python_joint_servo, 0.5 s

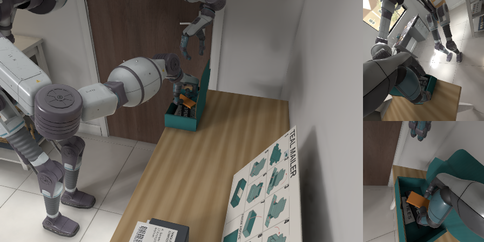R joints 88 25 -85 97 53 -52 25, 695 133 880, 2 1 -100, 61 79 2, 16, tips 24 31 134, 26 82 135, 9 55 81. L joints 119 57 -110 86 134 -81 -116, 677 335 1013, 13 -11 -98, 67 75 1, 56, tips 21 -20 153, 30 -96 155, 6 -97 155. Torso joints 496. Base. Camera 938 -922 1593, -19 77 -60, 97 25 2
right.servo_j([1.531, 0.439, -1.486, 1.699, 0.927, -0.912, 0.440])
right.gripper.move(0.016)
right.move_thumb(0.024, 0.031, 0.134)
right.move_index(0.026, 0.082, 0.135)
right.move_middle(0.009, 0.055, 0.081)
left.servo_j([2.073, 0.997, -1.920, 1.493, 2.334, -1.412, -2.020])
left.gripper.move(0.056)
left.move_thumb(0.021, -0.020, 0.153)
left.move_index(0.030, -0.096, 0.155)
left.move_middle(0.006, -0.097, 0.155)
torso.move(0.496)
base.move(0.000, 0.000, 0.000)

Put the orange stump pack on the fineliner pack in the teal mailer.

right.servo_j([1.533, 0.421, -1.489, 1.672, 0.960, -0.890, 0.386])
right.gripper.move(0.001)
right.move_thumb(0.024, 0.034, 0.133)
right.move_index(0.026, 0.078, 0.134)
left.servo_j([2.072, 0.997, -1.920, 1.492, 2.335, -1.412, -2.021])
left.gripper.move(0.057)
left.move_thumb(0.022, -0.019, 0.154)
left.move_middle(0.006, -0.096, 0.155)
